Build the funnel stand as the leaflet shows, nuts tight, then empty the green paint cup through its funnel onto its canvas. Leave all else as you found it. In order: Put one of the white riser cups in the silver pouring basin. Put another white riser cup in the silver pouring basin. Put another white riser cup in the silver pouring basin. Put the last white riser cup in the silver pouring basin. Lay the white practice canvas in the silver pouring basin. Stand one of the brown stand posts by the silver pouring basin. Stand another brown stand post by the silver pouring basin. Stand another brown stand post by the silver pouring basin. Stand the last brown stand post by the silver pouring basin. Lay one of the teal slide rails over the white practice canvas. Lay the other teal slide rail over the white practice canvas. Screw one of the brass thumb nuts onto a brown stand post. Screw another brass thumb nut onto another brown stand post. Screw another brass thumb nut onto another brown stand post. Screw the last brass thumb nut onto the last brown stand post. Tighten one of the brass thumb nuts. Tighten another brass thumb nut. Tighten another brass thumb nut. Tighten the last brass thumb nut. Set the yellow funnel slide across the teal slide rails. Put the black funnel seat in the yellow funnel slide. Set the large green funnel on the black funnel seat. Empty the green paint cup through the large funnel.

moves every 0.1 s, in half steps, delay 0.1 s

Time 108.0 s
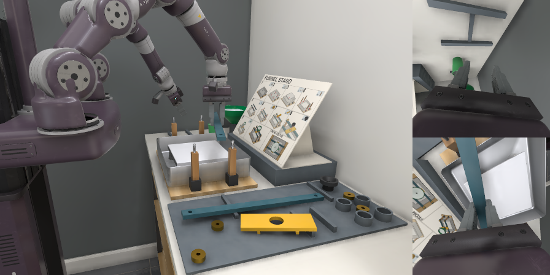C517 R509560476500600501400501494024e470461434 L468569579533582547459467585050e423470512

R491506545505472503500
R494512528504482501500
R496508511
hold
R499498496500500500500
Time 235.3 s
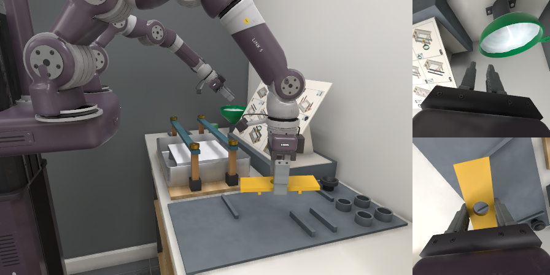C517 R540573389500600499511501599055e491464389 L531552573572570506510481598026e446480525

R457426577500492502500
R450448593500490502500
R444470602502488500500
R443486606502486500500
R441496607502486502500
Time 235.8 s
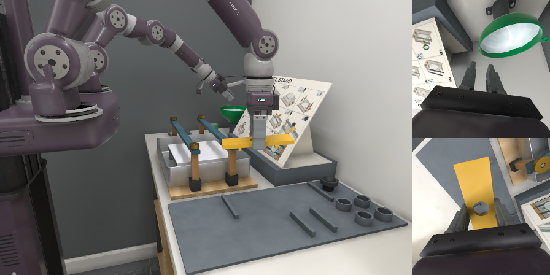C517 R530555410501600499504501600055e479450400 L531552573572570506510481598026e446480525

R442500609502484502500
R444500608502484502500
R443500606502484502500
R443500606502484500500
R441500607502484500500
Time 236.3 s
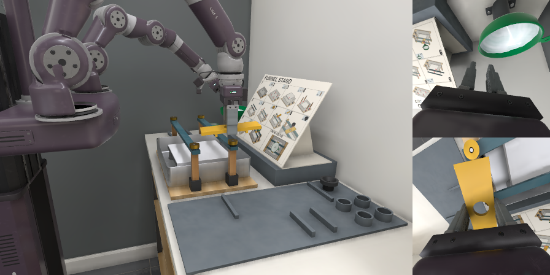C517 R515555438500600499490501599055e471448414 L531552573572570506510481598026e446480525

R441498607502484502500
R441498607502486502500
R441498607502488500500
R445502604502488500500
R452514590502490502500
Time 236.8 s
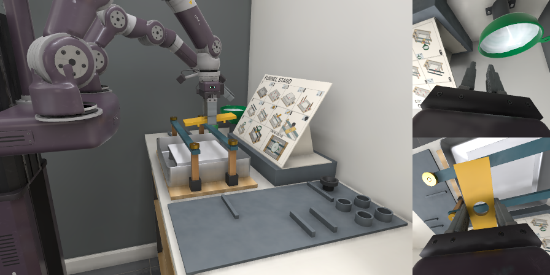C517 R501555466501600499477501597055e464451429 L531552573572570506510481598026e446480525

R462530570502492502500
R476536540
R489534517
R497522503502500498500
hold
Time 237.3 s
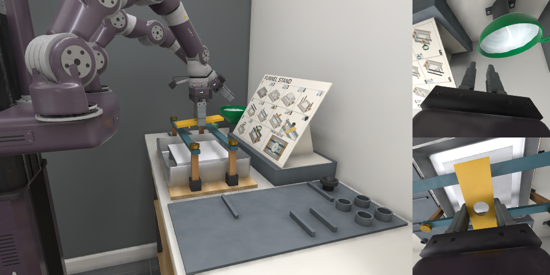C517 R493562482501600500472501596055e462458439 L531552573572570506510481598026e446480525

hold
hold
hold
R499512496500500502500
R497522497
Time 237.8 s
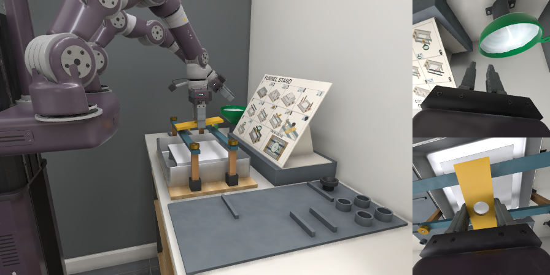C517 R493563482502600500472501596055e462459439 L531552573572570506510481598026e446480525

R495518495500500502500
R491508496499500504500
R491506496498500509500
R495506497498498511500
R499508496498500511500
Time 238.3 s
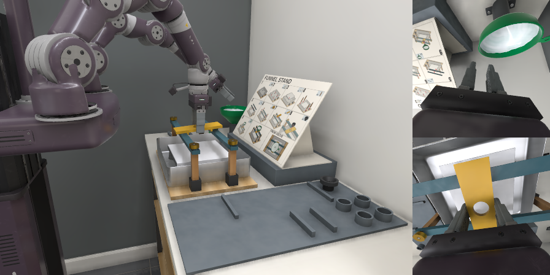C517 R492567482496600499471500596055e463462441 L531552573572570506510481598026e446480525

R502506498498500509500
R502502500
hold
hold
hold
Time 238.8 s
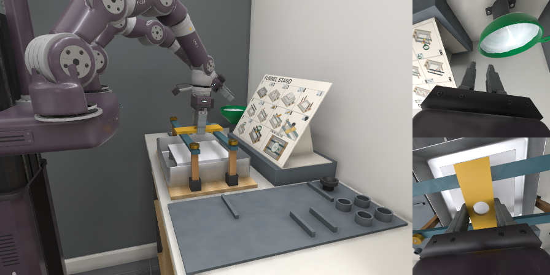C517 R492569482492600497471500596055e466464441 L531552573572569506510481598026e446480525

R500500498500500500521
hold
hold
hold
R497492497
R499470496500500498500
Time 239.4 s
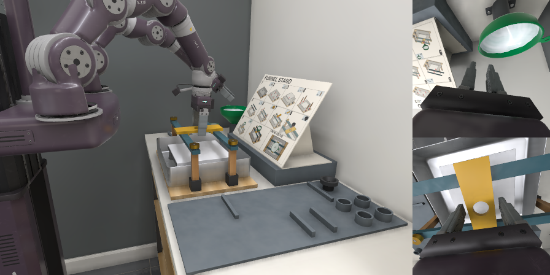C517 R492569482492600497471500596076e466465442 L531552573572570506510481598026e446480525

R504448491499500494500
R523442475503500487500
R546448457510502481500
R570468438519504475500
R588488426525504472500
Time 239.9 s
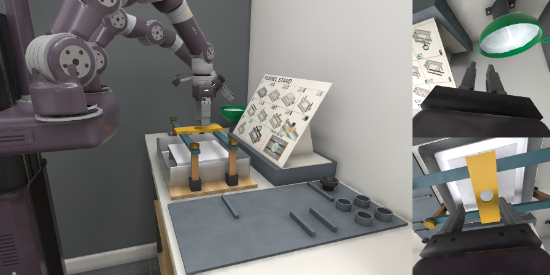C517 R498558477500600500472500596076e463455435 L531552573572569506510481598026e446480525

R597498418526504468500
R591500421521504467500
R557498449511504477500
R520498479504502489500
hold
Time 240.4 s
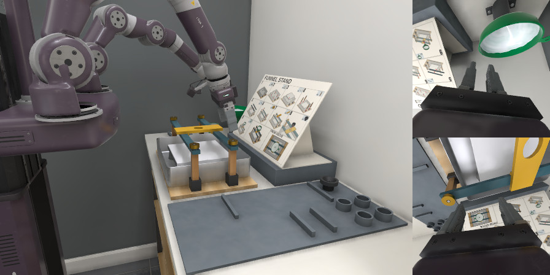C517 R519557459525595519473488596076e467450420 L531552573572570506510481598026e446480525

hold
R499498496500500500494
R527498472504502489500
R567498439510504471500
R593496417512506461500
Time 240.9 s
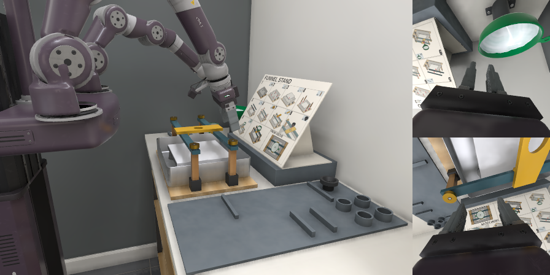C517 R521557457529594520473488596070e467450418 L531552573572570506510481598026e446480525

R600494411509506457500
R581496427505504464500
R551498452499504476500
R533498471499504484500
R528500476499502488500
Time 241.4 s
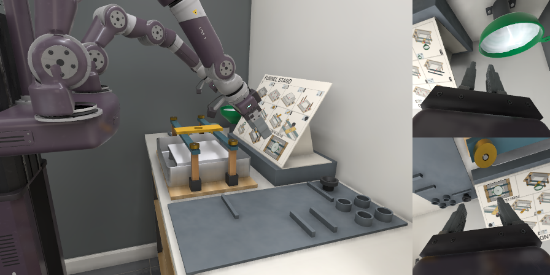C517 R542557440556579524473489596070e468457408 L531552573572570506510481598026e446480525

R526502478500502490500
R524502478500502490500
R524502480500500490500
R521502483502500489500
R538508476501502485500
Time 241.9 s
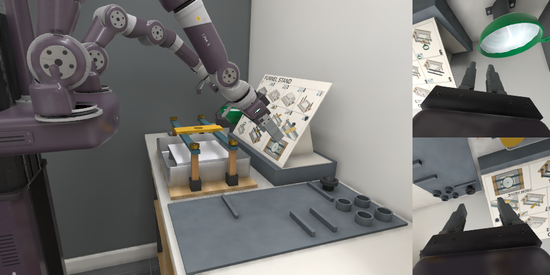C517 R549557435563574523473492596070e471460406 L531552573572570506510481598026e446480525

R574522464497504476500
R599542464496504472500
R606558477497502476500
R597566495497500484500
R584572511498500490500
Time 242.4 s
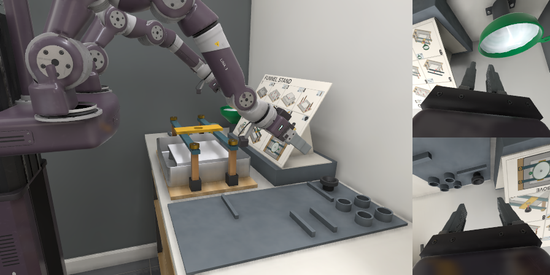C517 R569566429576561521474499597070e483475405 L531552573572570507510481598026e446480525

R565564519501500494500
R545548517
R525528511
R509510504
hold
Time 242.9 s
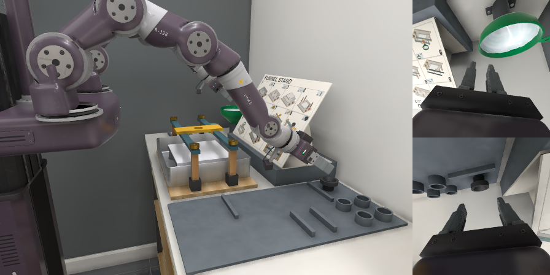C517 R585581432579558521474501597070e493496408 L531552573572570506510481598026e445480525

hold
hold
hold
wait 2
R513516503
R528534506
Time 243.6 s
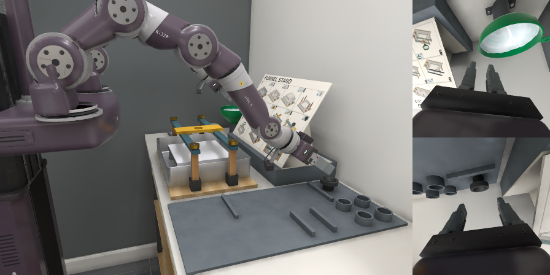C517 R585581433579558521474501597070e494496408 L531552573572570506510481598026e446480525

R534544507
R532540507
R526534507
R521526504
R511516502
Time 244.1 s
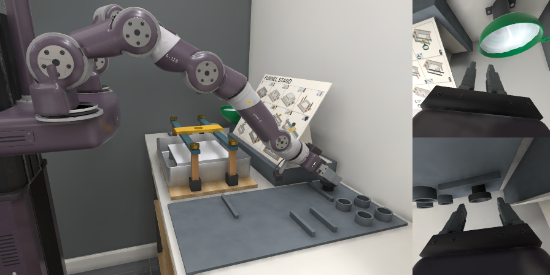C517 R593591435579558521474500597070e497511409 L531552573572570506510481598026e445480525

hold
R498498498
hold
hold
R498498498500500500460
R498498498500500500460
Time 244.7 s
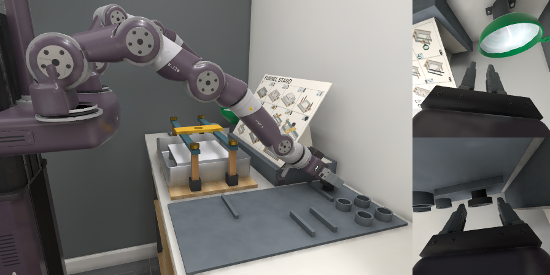C517 R595594435579558521474501597070e498515409 L531552573572570506510481598026e445480525

R498498498500500500460
R500498498500500500490
R500494498500500500490
R498470498500500500490
R498446498
R498436498
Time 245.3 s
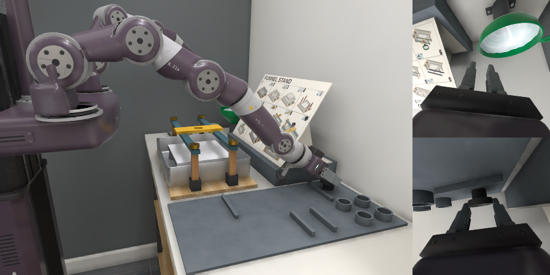C517 R595592435579558521474501597051e498513409 L531552573572570506510481598026e445480525

R497444497
R500466498
R500488498
hold
hold
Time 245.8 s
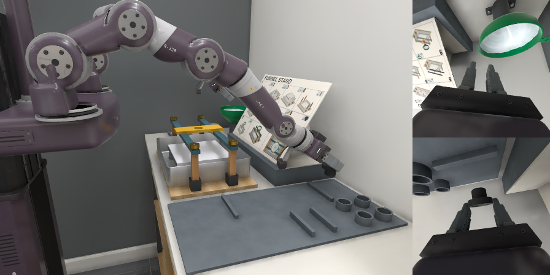C517 R595581435579558521474501597051e497503409 L531552573572570506510481598026e445480525

R484476491
R466454485
R445432483
R429422485500498500500
R415420496498496500500
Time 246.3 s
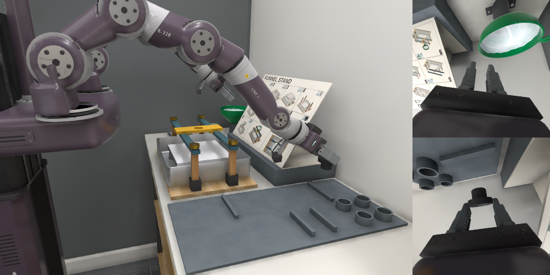C517 R589573433579558521474501597051e494492408 L531552573572570506510481598026e445480525

R404428508498494500500
R397442524500490500500
R393454537500486502500
R392468552500482502500
R392480560500480502500
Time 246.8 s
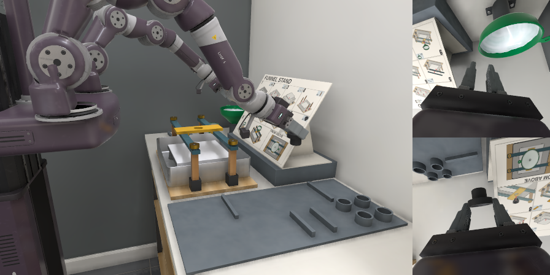C517 R564556437578557526467502594051e477468407 L531552573572570506510481598026e446480525

R392490566500478500500
R392494570500474500500
R392494570502474502500
R390494571502472502500
R390494571502470502500
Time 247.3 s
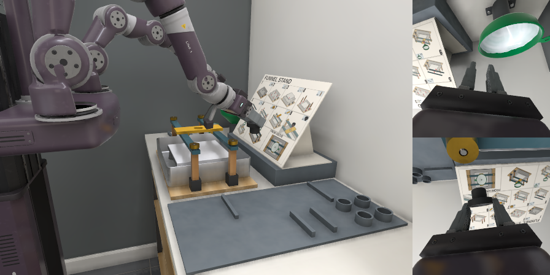C517 R537552455571558541449501586051e463460412 L531552573572570506510481598026e446480525

R388494571500470500500
R390492571500470500500
R390492569502468502500
R393494566502468502500e469488519 Le500504500
R402496560500470502500
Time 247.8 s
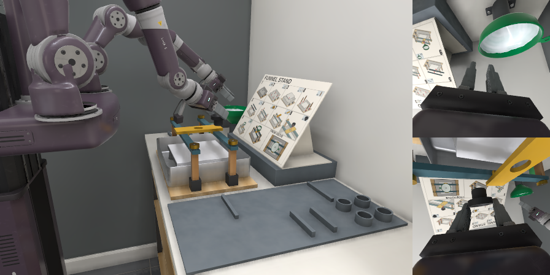C517 R509551473558558557429501571051e452456416 L531552573572570506510481598026e446480525

R431504541500478502500
R462514523502488500500
R483512508
R494504499500498500500
hold
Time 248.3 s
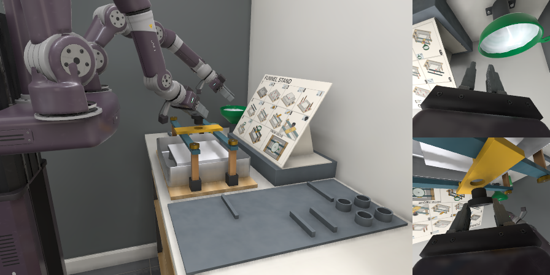C517 R494552483549557566419501559051e448456420 L531552573572570506510481598026e446480525

hold
R498498498
hold
R498504498
R500514498
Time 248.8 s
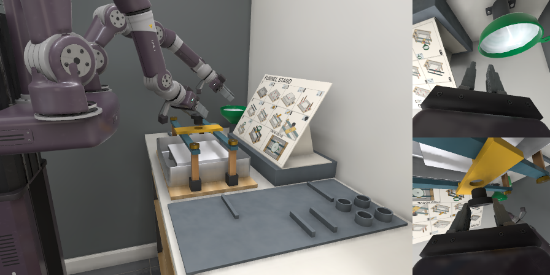C517 R493552483548558566419501558051e448456420 L531552573572570506510481598026e446480525

R500520498
R498520498
R498514498
hold
hold
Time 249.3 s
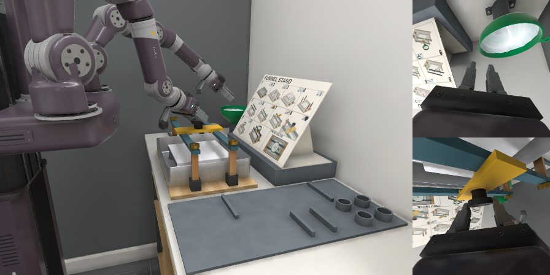C517 R493557484548558566419501558051e450459423 L531552573572570506510481598026e446480525

hold
hold
hold
R499498496
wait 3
R499506496
R499516496
R498520498
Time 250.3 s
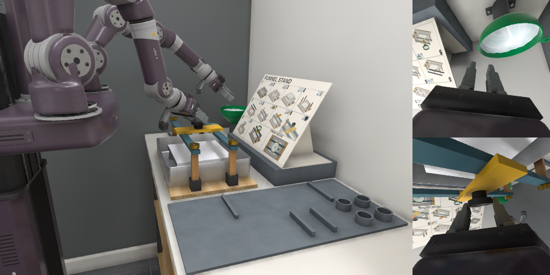C517 R494558483548558566419501558051e450460423 L531552573572570506510481598026e446480525

R498518498500500500522
R498510498
hold
hold
R499494496 L499502496
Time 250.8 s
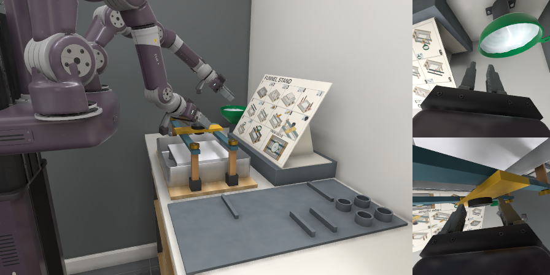C517 R493562483548558566419501558073e451463425 L531552573572570506510481598026e446480525

R501472496 L505524497
R508452488500502500500 L512550497
R531450465495506497500 L518562498
R558462438490512492500 L518564500
R578480418487518488500 L516556501500498498500
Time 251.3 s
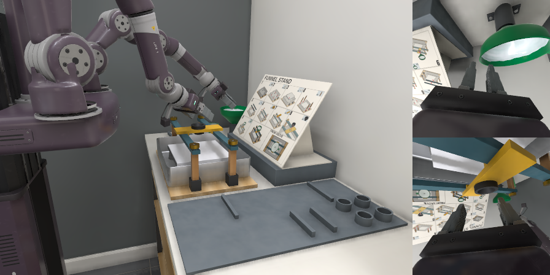C517 R498553479551558563420503561073e450457420 L534563573571570506510481598026e448488526

R590494403485520489500 L514544499
R593498398483520489500 L508524498500500500500
R593500398481522490478 L502506498500500500474
R593500398482522492500
R592500396482520492500
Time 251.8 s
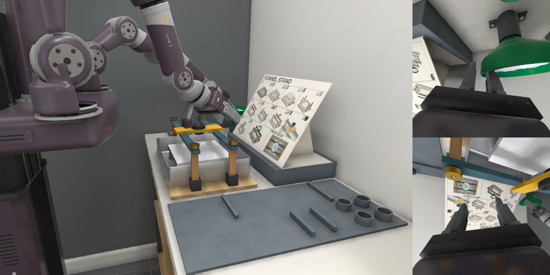C517 R521552454565561545433519571051e457454411 L536571573572570506509482598011e451497528

R592498396482520492500
R590500397480518494500
R590500397481516496500
R588500397481516496500 L498492498
R587498400481514496500 L498474498
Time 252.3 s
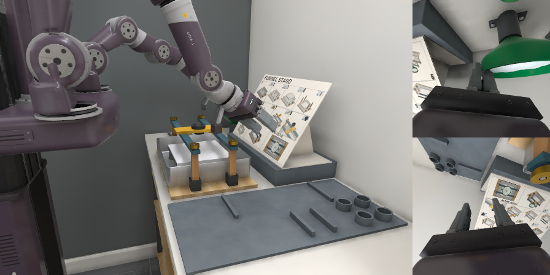C517 R545552428573563525444534576051e466456403 L536571573572569506509482598008e451497528

R580498407483512497500 L497452497
R560500426485510499500 L497432497
R540498448490506500500 L497424497
R521496473 L498434498
L498450498
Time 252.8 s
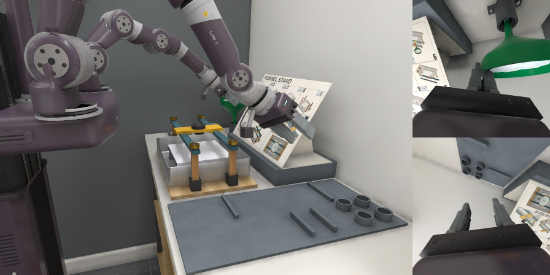C517 R561552410575565512450543575051e475459397 L536557573572569506509482598008e450487527

R499498496 L498472498
hold
hold
hold
L485478489
L468456476
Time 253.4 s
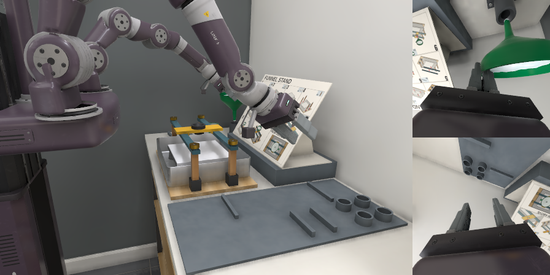C517 R562553410575565512450543575051e476459397 L536552573572569506509482598008e449483526

L451432463
L440418451
L436414442500500502500
L436418432500498502500
L440428421498496500500
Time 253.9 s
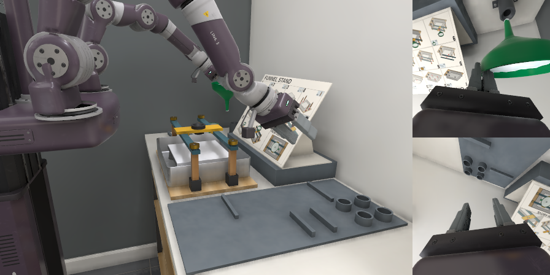C517 R561552410575565512451543575051e476459397 L524536564572569507508481598008e438465516

L446440409498494500500
L451454398497494507500
L456466391494492511500
L463480385493492514500
L468490380493494516500
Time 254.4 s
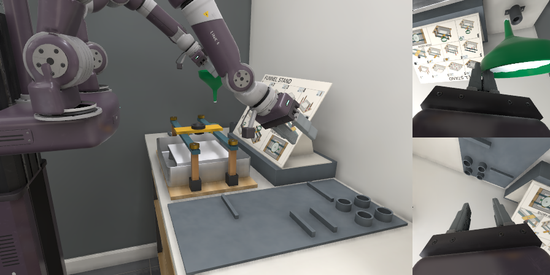C517 R562552409575565512451543575051e476459397 L511521540569572511502483599008e422448496

L470496380494494518500
L472500381496494517500
L475502393497498515500
L479502404497502513500
L482500414498502511500
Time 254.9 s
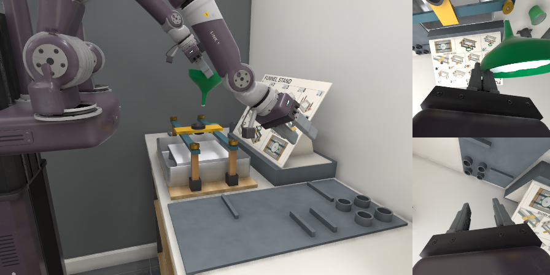C517 R562553409575565512451543575051e476459397 L503521510557581512498486599008e416433485

L484498428501500504500
L487498441503500497500
L490498445505500493500
L491498447505500493500
L488498433504500491500
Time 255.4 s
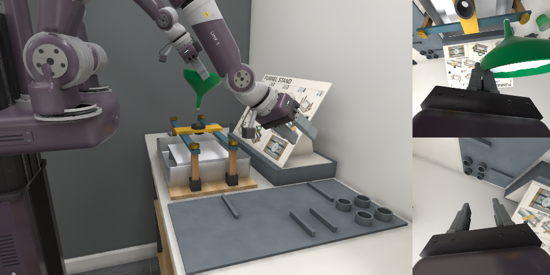C517 R562553409575565512450543575051e476459397 L500521492556582514498484599008e412432481

L484498407504502489500
L484500395503502483500
L485510403499502476500e504502483
L488520427497504478500e516506480
L492530461e523508483
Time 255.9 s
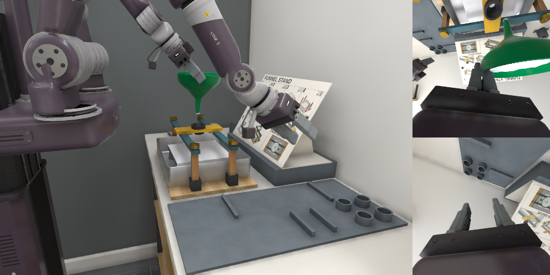C517 R562553409575565512450543575051e476459397 L497521470566573517496481598008e410432477

L495526487497502497500e520508488
L498514498e509504496
Le504502499
hold
hold
